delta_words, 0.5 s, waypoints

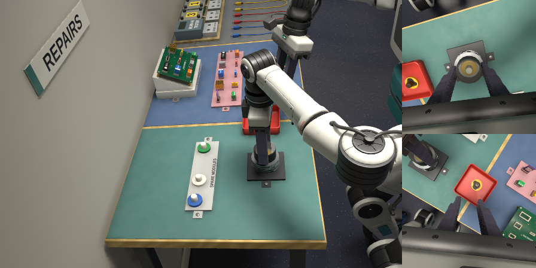R 118 645 886, -27 96 -8, -30 0 95, 38. L 53 709 709, 0 100 0, -21 0 -98, 57. Camera 773, -11 66 75, 99 16 0

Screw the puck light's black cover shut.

R right 0 tipaway 0 L down 1 cw 62 close 10
